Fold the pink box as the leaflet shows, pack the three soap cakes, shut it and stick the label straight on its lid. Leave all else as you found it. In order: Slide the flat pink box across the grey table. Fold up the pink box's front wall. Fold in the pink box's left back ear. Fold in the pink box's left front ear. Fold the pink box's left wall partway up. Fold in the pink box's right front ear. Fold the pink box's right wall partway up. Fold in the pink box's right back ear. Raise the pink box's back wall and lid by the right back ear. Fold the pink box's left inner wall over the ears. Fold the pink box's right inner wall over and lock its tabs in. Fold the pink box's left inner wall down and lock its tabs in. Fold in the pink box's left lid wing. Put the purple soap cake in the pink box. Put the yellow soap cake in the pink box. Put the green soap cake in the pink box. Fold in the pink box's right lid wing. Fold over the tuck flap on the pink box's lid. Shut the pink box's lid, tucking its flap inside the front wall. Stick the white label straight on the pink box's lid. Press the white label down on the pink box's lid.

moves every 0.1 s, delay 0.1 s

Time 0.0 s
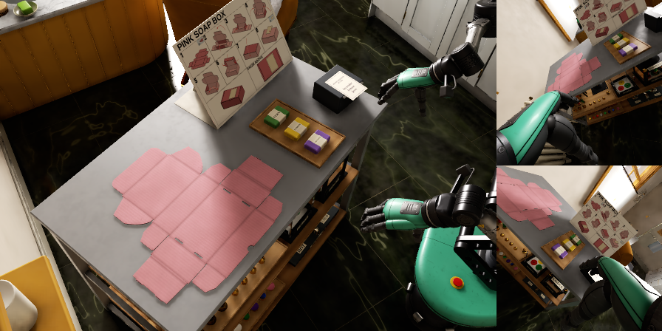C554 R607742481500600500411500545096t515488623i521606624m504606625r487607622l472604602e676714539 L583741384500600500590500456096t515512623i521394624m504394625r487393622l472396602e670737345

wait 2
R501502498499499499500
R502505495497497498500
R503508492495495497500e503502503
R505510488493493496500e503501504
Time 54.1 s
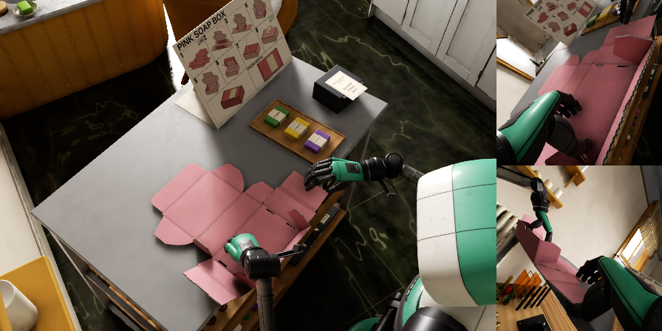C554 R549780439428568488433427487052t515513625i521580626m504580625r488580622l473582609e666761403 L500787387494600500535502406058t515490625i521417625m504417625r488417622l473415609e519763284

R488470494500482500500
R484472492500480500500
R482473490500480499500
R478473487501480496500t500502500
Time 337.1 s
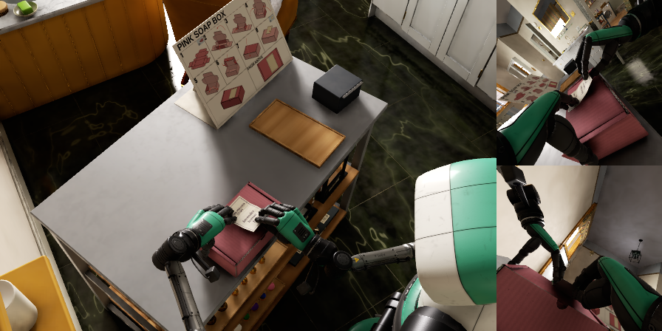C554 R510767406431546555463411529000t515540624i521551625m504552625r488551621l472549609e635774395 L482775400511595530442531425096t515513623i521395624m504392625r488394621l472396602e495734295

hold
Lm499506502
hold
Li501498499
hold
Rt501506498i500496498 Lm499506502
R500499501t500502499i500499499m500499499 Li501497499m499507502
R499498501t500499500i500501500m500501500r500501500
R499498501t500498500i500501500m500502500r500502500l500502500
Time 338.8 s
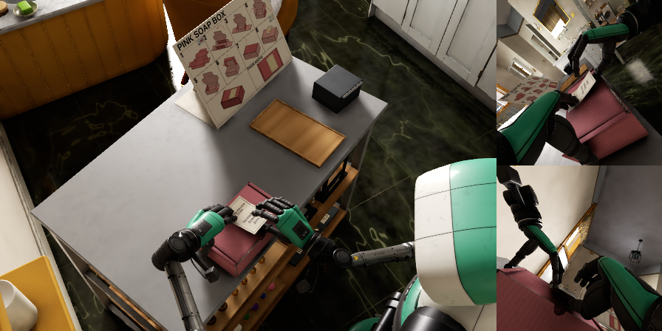C554 R509765406431546555464411528034t515519624i521569625m504568625r488566621l472568609e634774395 L481775400511595530442531425096t515513623i521393624m505392625r488394621l472396602e496734295

R500498500
Rt499499500
Rt499501500 Lm498509502
Rt499503500
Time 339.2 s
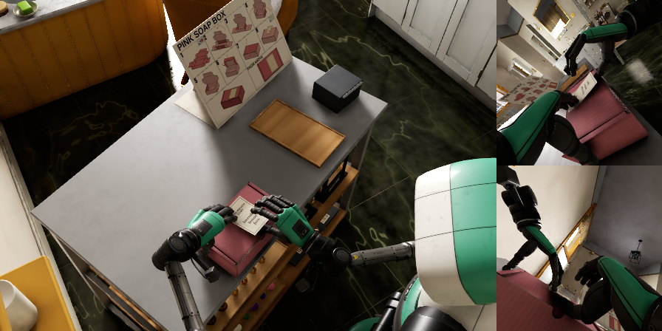C554 R509764407431546555464411528043t516513623i521572625m504571625r488572621l473574609e634774395 L482775400511595530441531425096t515513623i521394624m504393625r488394621l472396602e496734295

Rt499504500
Rt500504501
Rt500504501 Lm498509503
Rt500505501
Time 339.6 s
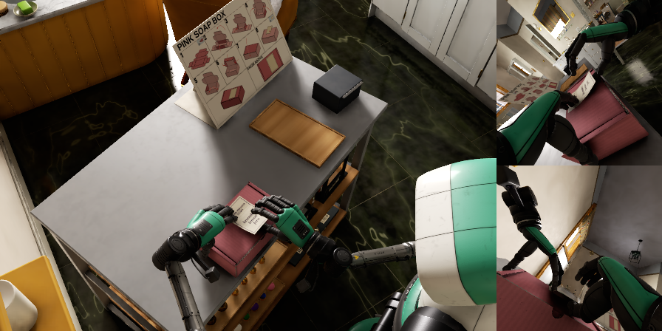C554 R509764406431546555464411529040t515517624i521572625m504571625r488573621l473574609e634774395 L482775400511595530441531425096t515513623i521394624m504393625r488394621l472396602e496734295

hold
Lm499510502
L500510500
hold
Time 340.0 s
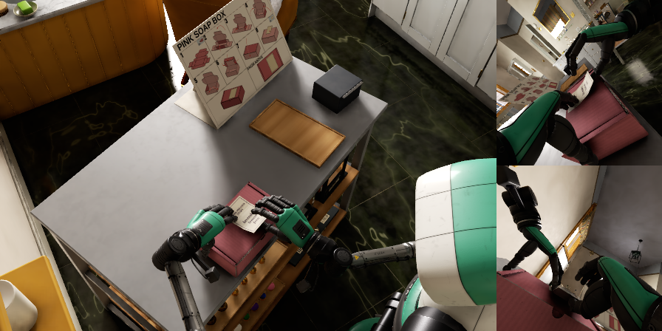C554 R509764406431546555464411529035t515521624i521572625m504571625r488573621l473574609e634774395 L482774400511595530441531425096t515513623i521394624m503393625r488394621l472396602e496734295

hold
Lm500509502
hold
hold
hold
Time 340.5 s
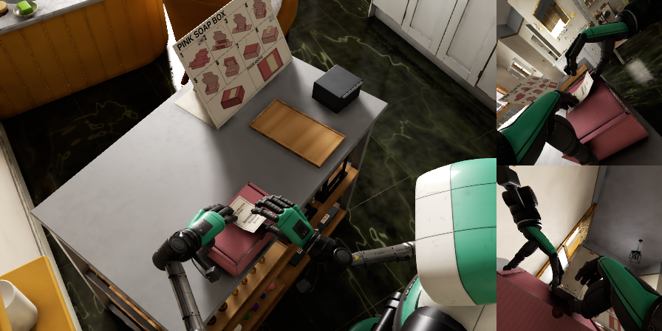C554 R509764406431546555464411529035t515522625i521572625m504571625r488573621l473574609e634774395 L482774400511595530442531425096t515513623i521394624m504394625r488394621l472396602e496734295

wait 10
Lm500509503
hold
hold
Lm500510502
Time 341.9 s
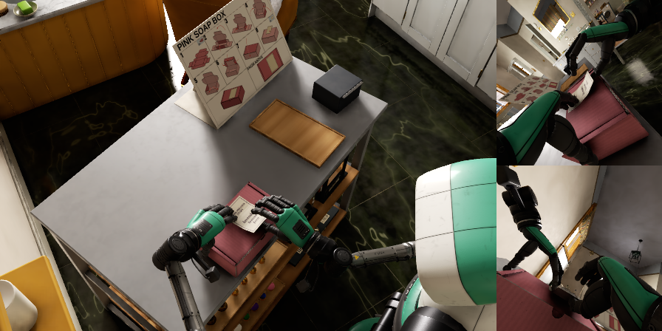C554 R509764406431546555464411529035t515522625i521572625m504571625r488573621l473574609e634774395 L482774400511595530442531425096t515513623i521394624m504393626r488394621l472396602e496734295

hold
hold
hold
hold
hold
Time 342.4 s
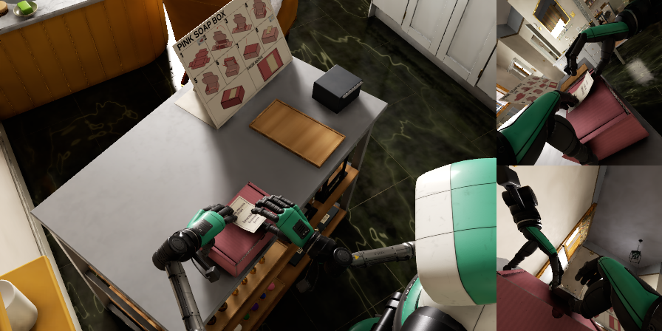C554 R509764406431546555464411529035t515522625i521572625m504571625r488573621l473574609e634774395 L482774400511595530442531425096t515513623i521394624m504394625r488394621l472396602e496734295

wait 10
Lm501510502
hold
R500500500
R502500498
R505500496 Lm500510502
R508499494
R510499493e508499501
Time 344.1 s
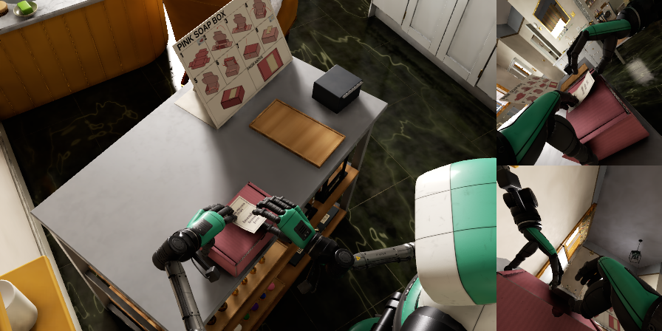C554 R510763405431546555464411529035t515522625i521572625m504571625r488573621l473574609e635774394 L482774400511595530442531425096t515513623i521394624m505393625r488394621l472396602e496734295

R510500492
R508500494 Lm500510502
hold
R500500500
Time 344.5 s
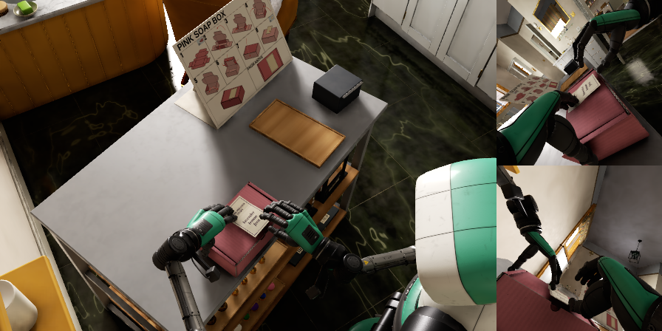C554 R515763402431546555464411529035t515522625i521572625m504571625r488573621l473574609e638774394 L482774400511595530442531425096t515513623i521394624m504394625r488394621l472396602e496734295

hold
hold
hold
hold
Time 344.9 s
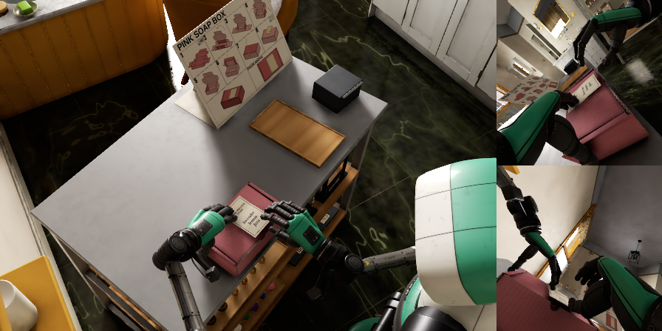C554 R515763401431546555464411529035t515522625i521572625m504571625r488573621l473574609e638774394 L482774400511595530442531425096t515513623i521394624m504394625r488394621l472396602e496734295

R498502501
R498502502
Lm499510503
hold
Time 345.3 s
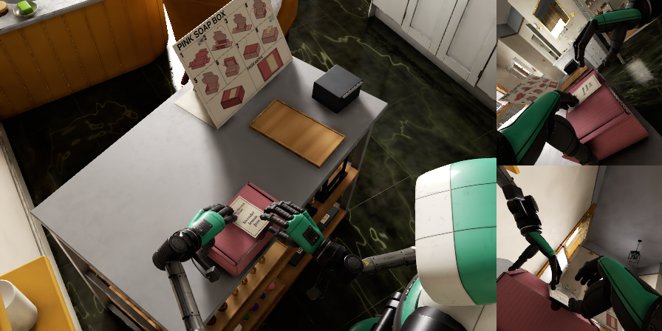C554 R515763402431546555464411529035t515522625i521572625m504571625r488573621l473574609e638774394 L482774400511595530442531425096t515513623i521394624m504393625r488394621l472396602e496734295

hold
hold
R499501501 Lm500510502
hold
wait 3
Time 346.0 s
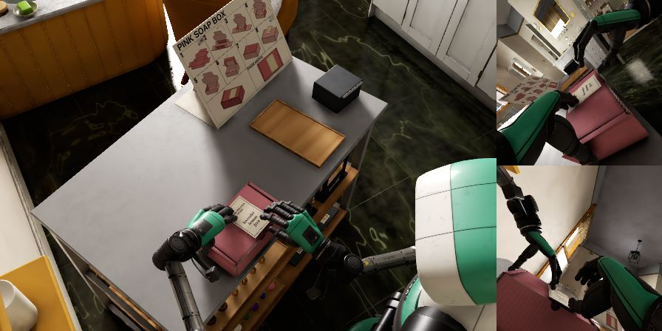C554 R515763402431546555464411529035t515522625i521572625m504571625r488573621l473574609e638774394 L482774400511595530442531425096t515513623i521394624m504394625r488394621l472396602e496734295

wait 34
Lm501510502
hold
hold
Lm500510502
hold
hold
hold
hold
hold
hold
hold
hold
hold
hold
hold
hold
hold
hold
R500497500497500496500t500498500i500503500m500503500r500502500l500503500
R500492500494500493500t500496500i500504500m500504500r500504500l500504500
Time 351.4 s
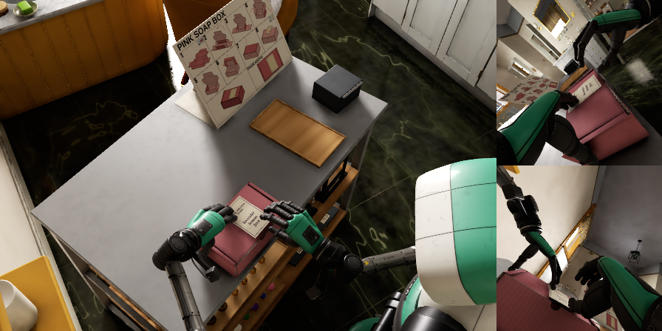C554 R515763402431547555463412529035t515522625i521572625m504571625r488573621l473574609e638774393 L482774400511595530442531425096t515513623i521394624m504394625r488394621l472396602e496734295

R501487500491500490500
R501485500489500487500
R501484499488500486500
R500484500489500486500e475502494
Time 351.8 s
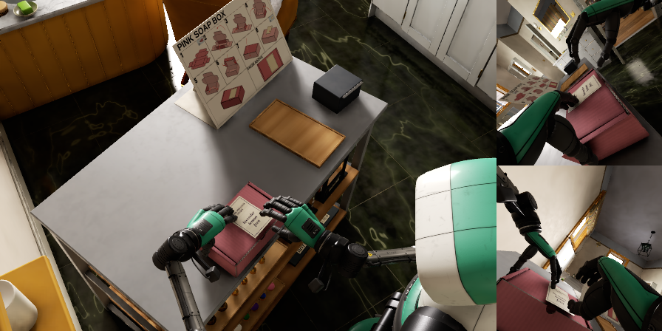C554 R516759401439562549452422539042t515518624i521575625m504575625r487576621l473578610e636775390 L482774400511595530442531425096t515513623i521394624m504394625r488394621l472396602e496734295

R494488505490500486500e466499505
R486493512491501486500e459495516
R475500523494502486500e454487530
R465505532496503487500e453478541 Lm500510503
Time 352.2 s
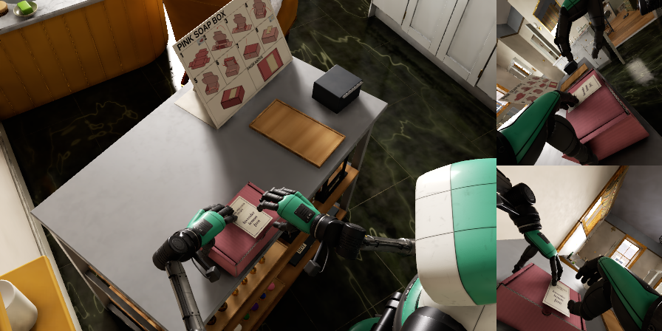C554 R514754403454580538438440550043t515518624i521575625m504575625r487576621l473578610e622775392 L482774400511595530442531425096t515513623i521394624m504394625r488394621l472396602e496734295

R460508537497503487500e455471544
R460509537497503488500e459468538
R464511535497503489500e466470527
R469514530498503492500e474474520
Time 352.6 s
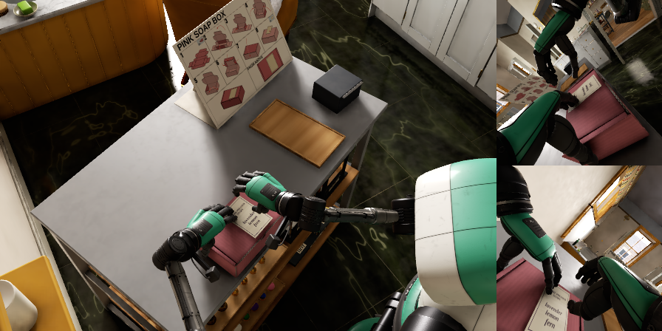C554 R497758419474590535429457556043t515518624i521576625m504575625r487577621l473578609e599761411 L482774400511595530442531425096t515513623i521394624m504393625r488394621l472396602e496734295

R477517521499502496500e486485511
R486520514
R492518507 Lm499511502
R497513503
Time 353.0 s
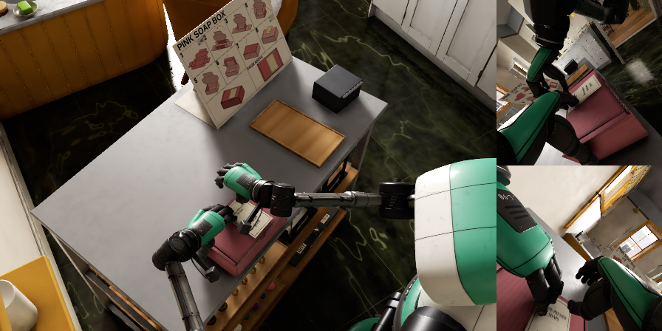C554 R489765427481592535428463559043t515518624i521576625m504575625r487577621l473578610e596757413 L482774400511595530442531425096t515513623i521394624m504393625r488394621l472396602e495734295

R499507501
hold
hold
hold
hold
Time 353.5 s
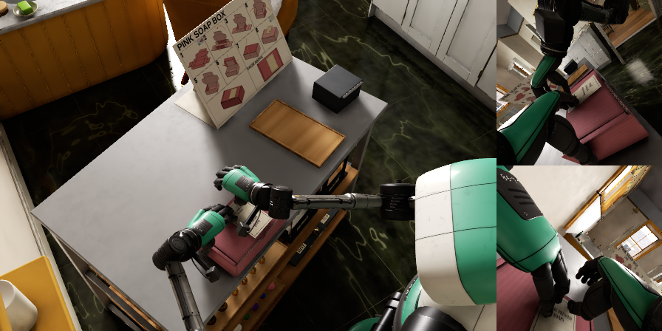C554 R489767427480592535429462559043t515518624i521576625m504575625r487577621l473578610e596757413 L482774400511595530442531425096t515513623i521394624m504394625r488394621l472396602e496734295

Lm500510502
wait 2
R499502501
R499503501
R499504501
R499505501
hold
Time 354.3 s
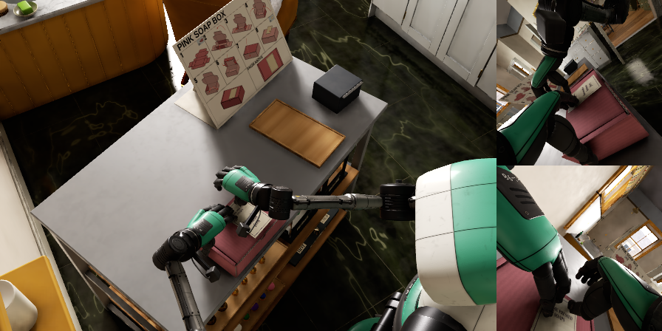C554 R489767427480592535429462559042t514518624i521576625m504575625r487577621l473578610e596758413 L482774400511595530442531425096t515513623i521394624m504394625r488394621l472396602e496734295

Rt501499500 L499511499
hold
R500504501
R504504498t502498500 Lm501510502
R508504494
R512503490
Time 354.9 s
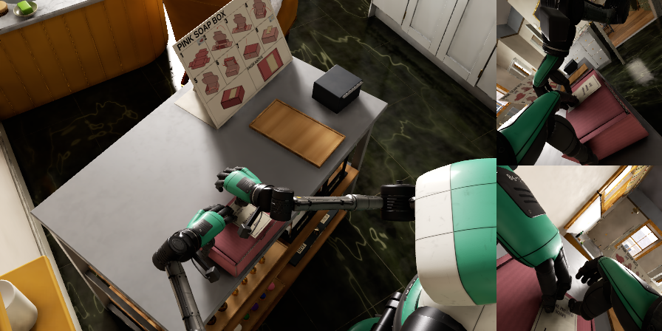C554 R491768425480592535429462559039t515521624i521576625m504575625r487577621l473578610e598759413 L482775400511595530442531425096t515513623i521394624m504393625r488394621l472396602e496734295

R514503488t501495501
R515503488t500494501
R516504488500500499500 Lm500511503
R516504488t500493501
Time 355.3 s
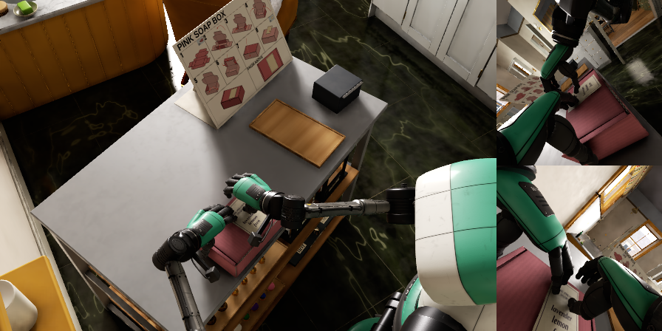C554 R497768420479591535429462559039t516522624i521576625m504575625r487577621l473578610e602761412 L482775400511595530442531425096t515513623i521394624m504393625r488394621l472396602e496734295

R516504487t500492501
R516505487t500490501
R516505488t500489501 Lm500512502
R514504489t500488501
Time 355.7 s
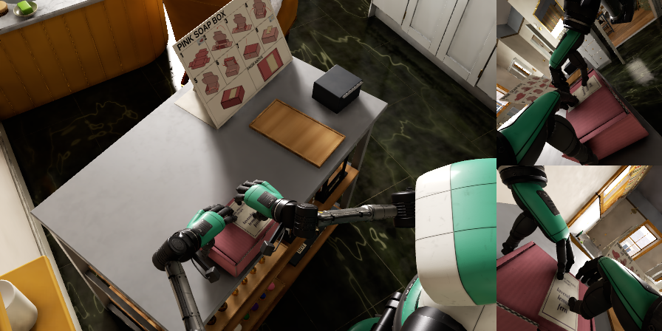C554 R503768415480591535429462559039t516522624i521576625m504575625r487576621l473578610e605763411 L482775400511595530442531425096t515513623i521394624m504393625r488394621l472396602e496734295

R512504491t500489501
R507504495
hold
hold
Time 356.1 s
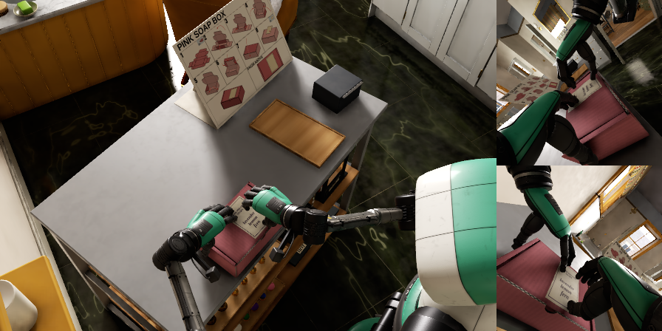C554 R507768411480591535429462559044t515517625i521576625m504575625r487577621l473578610e608765410 L482775400511595530442531425096t515513623i521394624m504393625r488394621l472396602e496734295

Lm500512503
hold
Rt500494501
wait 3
Rt500495500
hold
hold
Lm500513502
Rt500495500
hold
hold
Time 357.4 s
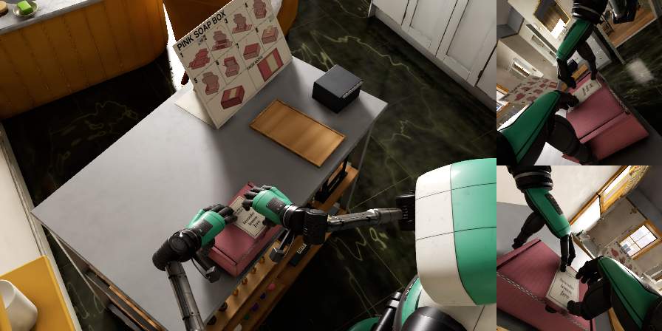C554 R507768411480592535428462559044t515517625i521576625m504575625r487577621l473578610e608765410 L482774400511595530442531425096t515513623i521394624m504394625r488394621l472396602e496734295

Rt500496499
hold
Rt500496500
hold
Rt500497501 Lm501512502
hold
Rt500497501
hold
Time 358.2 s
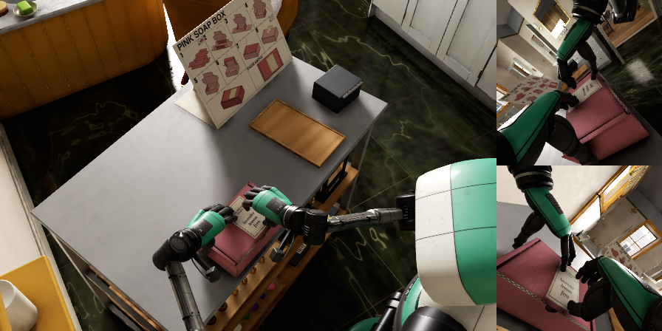C554 R507768411480592535428462559043t515517624i521576625m504575625r487577621l473578609e608765410 L482774400511595530442531425096t515513623i521394624m504393625r488394621l472396602e496734295

hold
Rt500498500
hold
hold
hold
hold
hold
hold
Rt501498501 Lm500513503
hold
Rt501499501
hold
hold
Rt501498500
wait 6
Lm500513502
Rt501499499
hold
hold
Rt501499500
Lm501512502
Rt501499501
hold
hold
hold
Rt501499501
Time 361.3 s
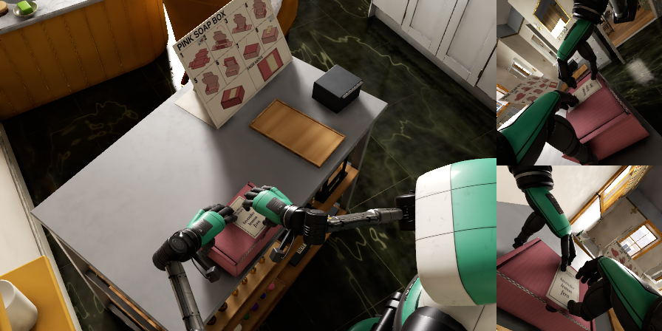C554 R507768411480592535428462559043t515518624i521576625m504575625r487577621l473578609e608765410 L482774400511595530442531425096t515513623i521394624m504394625r488394621l472396602e496734295

hold
hold
Rt501499500
hold
hold
hold
hold
Rt501500500
hold
hold
hold
hold
hold
hold
hold
Lm500512502
hold
hold
hold
hold
hold
hold
hold
Lm500513503
hold
hold
hold
Rt501500501
Lm501513502
hold
Rt501499500
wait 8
Lm501512502
hold
hold
hold
hold
hold
hold
hold
Rt501499499
Lm500512502
hold
Rt501500500
Lm500512503
Rt501500501
hold
R499501501
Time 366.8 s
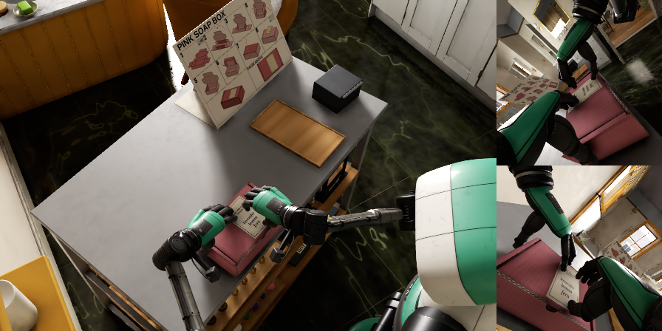C554 R507768411480592535428462559043t515518624i521576625m504575625r487577621l473578610e608765410 L482774400511595530442531425096t515513623i521394624m504393625r488394621l472396602e496734295

R499500501
R498498502
R499495501
R499493501499500500500 Lm500513502
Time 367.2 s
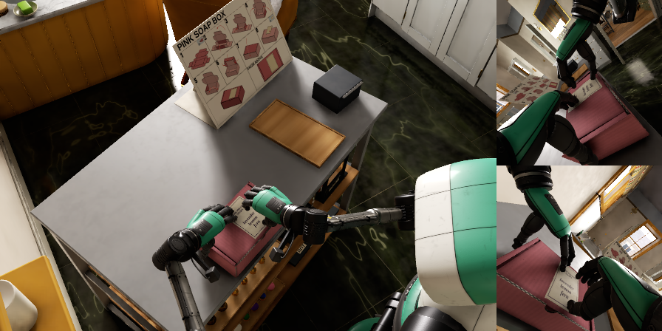C554 R507767411480592535428462559043t516517624i521576625m504575625r487577621l473578610e608765410 L482774400511595530442531425096t515513623i521394624m504393625r488394621l472396602e496734295

R499493501t499500500
R499494501
hold
hold
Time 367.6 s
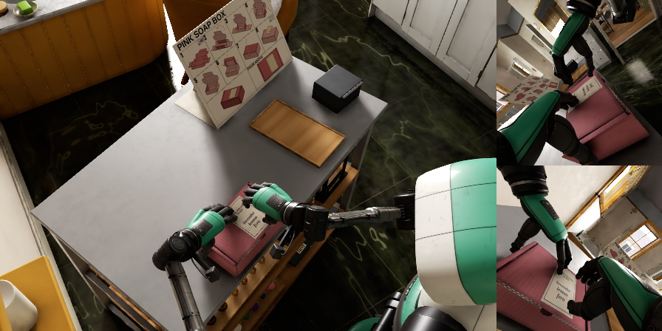C554 R507764411480592534428463559043t515517624i521576625m504575625r487577621l473578610e607764410 L482774400511595530442531425096t515513623i521394624m504394625r488394621l472396602e496734295

R499501501500500499500
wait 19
Lm500512502
hold
hold
hold
hold
hold
hold
hold
Lm500512503
hold
hold
hold
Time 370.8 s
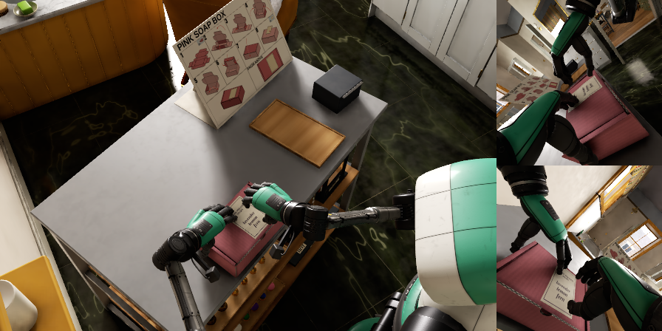C554 R507764411481592534428463559043t515517624i521576625m504575625r487577621l473578610e606764410 L482774400511595530442531425096t515513623i521394624m504394625r488394621l472396602e496734295

hold
hold
Lm500513502
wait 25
R492500507
R485500513
R479500517
R476500519499500500500
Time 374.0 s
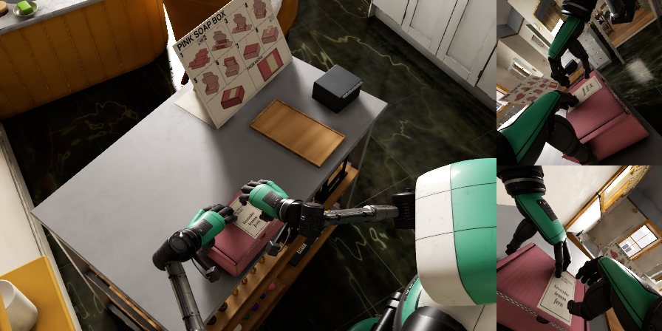C554 R505764414481592534428463559043t515517624i521576625m504575625r487577621l473578610e604763411 L482774400511595530442531425096t515513623i521394624m504394625r488394621l472396602e496734295

R478503518
R483507515 Lm500512503
R490509509
R496508504
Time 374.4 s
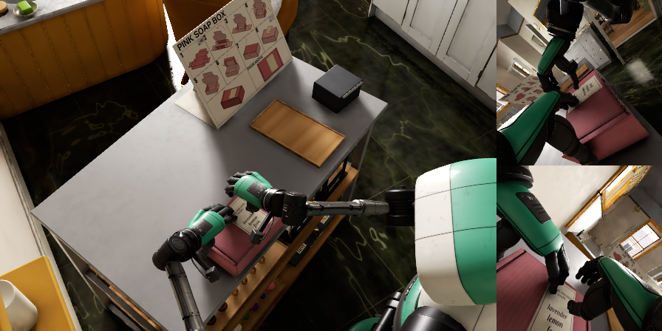C554 R495766421481592533428464559043t515517624i521576625m504575625r487577621l473578610e599761411 L482774400511595530442531425096t515513623i521394624m504393625r488394621l472396602e496734295

R499506501
hold
hold
Lm500513502
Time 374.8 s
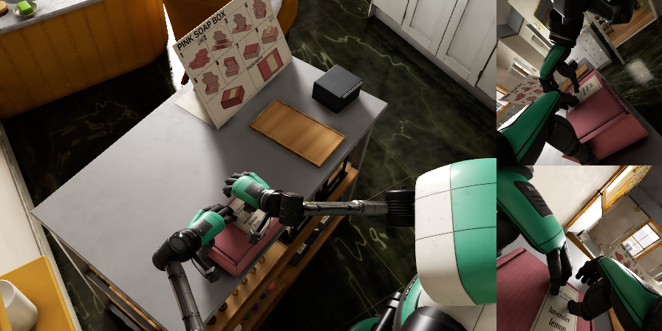C554 R495767422481592534428464559043t515517624i521576625m504575625r487577621l473578610e600761411 L482774400511595530442531425096t515513623i521394624m504394625r488394621l472396602e496734295

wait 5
R499503501
R499505501
R499507501
R499508502
R499508502
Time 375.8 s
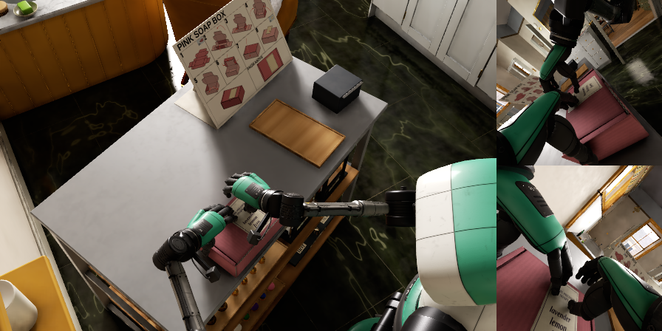C554 R495768421481592533428463559042t514519624i521576625m504575625r487577621l473578610e600761411 L482774400511595530442531425096t515513623i521394624m503394625r488394621l472396602e496734295

Rt502499500
R499508503
R499509503t502498501 Lm501512502
R500508501
R502508500t502497501
R504508498t503496501
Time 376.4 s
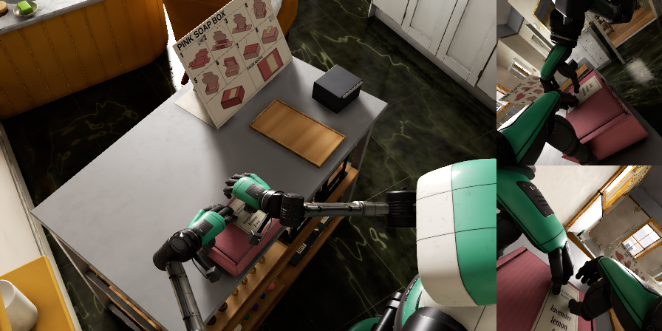C554 R496768421481592533428464559039t514521624i521576625m504575625r487577621l473578610e600762410 L482774400511595530442531425096t515513623i521394624m504394625r488394621l472396602e496734295

R507508496t503494501 Lm501512502
R508507494t502490502
R509507493t502487502
R509507493t501485502
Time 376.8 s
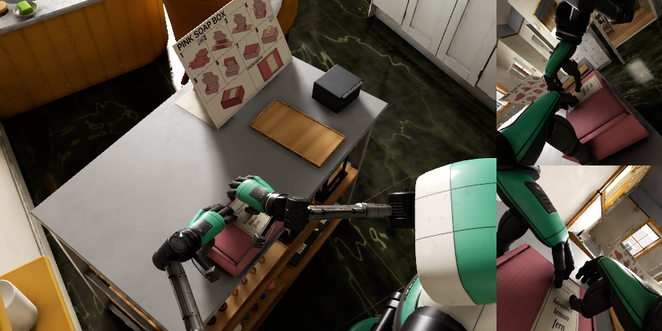C554 R498768419480592534428463559034t516526623i521576625m504575625r487577621l473578609e603763410 L482774400511595530442531425096t515513623i521394624m504394625r488394621l472396602e496734295

R509508493t501483502
R509508493t500481502
R509509493t500479501
R509509493t500478501
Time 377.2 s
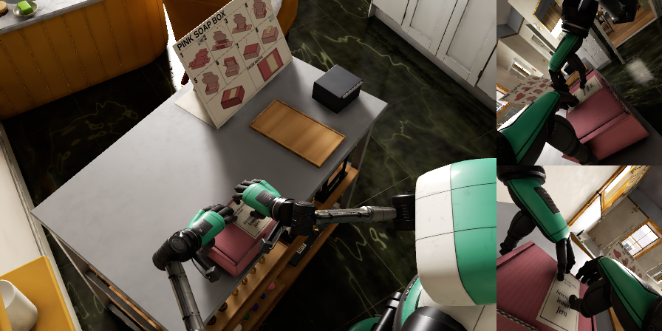C554 R502769416480592534428463559035t516526624i521576625m504575625r487577621l473578610e606765409 L482774400511595530442531425096t515513623i521394624m504393625r488394621l472396602e496734295

R509508493t500477501
R508508493t500476501 Lm500513503
R507509494
R505509497t500477500
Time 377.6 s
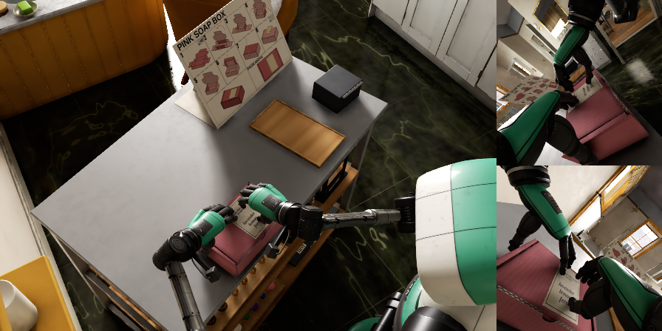C554 R505768413480592534428463559039t515521624i521576625m504575625r487577621l473578610e608766408 L482774400511595530442531425096t515513623i521394624m504393625r488394621l472396602e496734295

Rt500477500
Rt500477500
Rt500477500
hold
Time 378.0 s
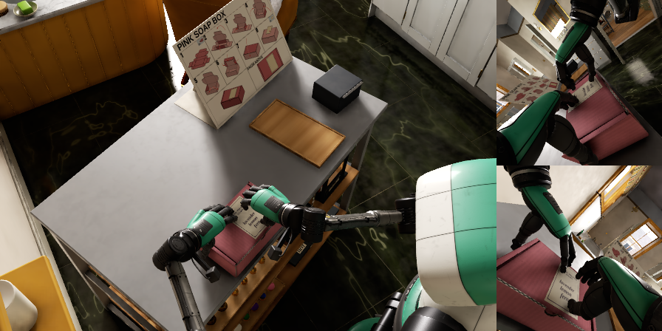C554 R506768412480592534428463559042t515519624i521576625m504575625r487577621l473578609e608766408 L482774400511595530442531425096t515513623i521394624m504393625r488394621l472396602e496734295

hold
hold
Lm500513502
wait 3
Rt500480499
hold
hold
Rt500481500
Rt500482500
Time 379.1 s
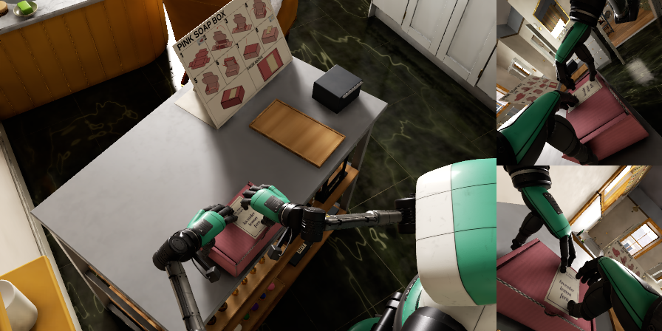C554 R506768412480592533428463559043t515517624i521576625m504575625r487577621l473578610e608766408 L482774400511595530442531425096t515513623i521394624m504394625r488394621l472396602e496734295

Rt500483500
hold
Rt501484500
hold
Rt501484500
Rt501485500
hold
hold
Rt501486501
hold
Rt501487501
Rt501487501
Rt501488501
hold
hold
hold
Rt501488501
Lm500512503
hold
hold
hold
hold
Rt501488501 Lm500513502
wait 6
Rt501489502
hold
hold
hold
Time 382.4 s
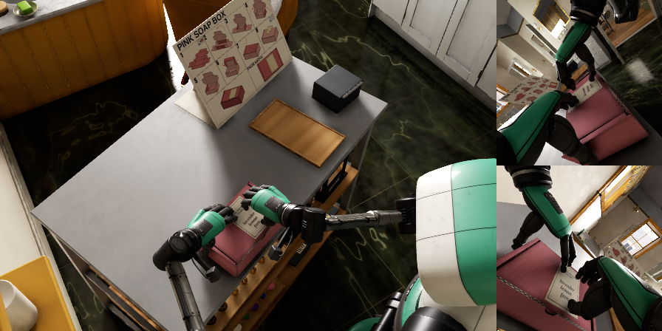C554 R507768412480592533428463559041t515519624i521576625m504575625r487577621l473578610e608766408 L482774400511595530442531425096t515513623i521394624m504394625r488394621l472396602e496734295

Rt501488500
Rt501487500
hold
hold
Lm500512501
hold
Rt502487500
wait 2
Li500501501m501512503
Rt501487501 L499511499
hold
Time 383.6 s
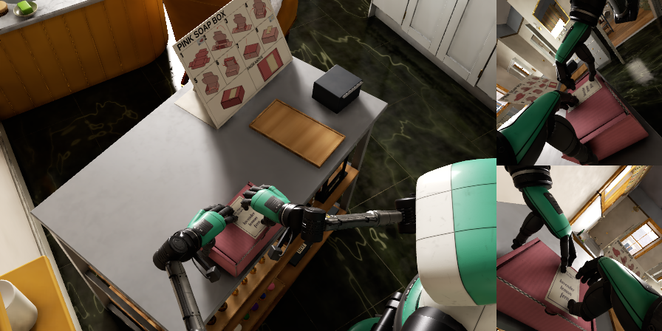C554 R507768412480592533428463559042t515518624i521576625m504575625r487577621l473578610e608766408 L482775400511595530442531425096t515513623i521394624m504393625r488394621l472396602e496734295

Li499501500
hold
L498511500
L496511501
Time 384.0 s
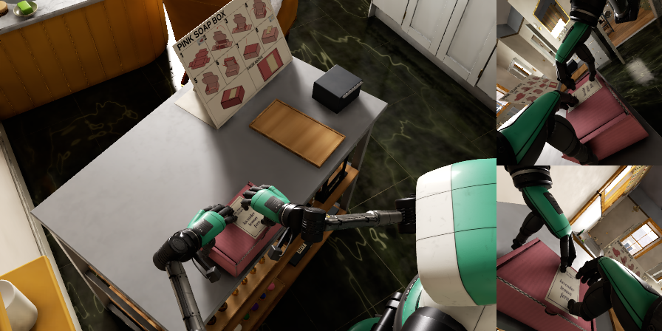C554 R507768412480592533428463559042t515519624i521576625m504575625r487577621l473578610e608766408 L482775400511595530442531425096t515513623i521394624m504393625r488394621l472396602e496734295

L495511503
R499509501 L494510504i500501500m499513503
L493510504
L493510504i500502500
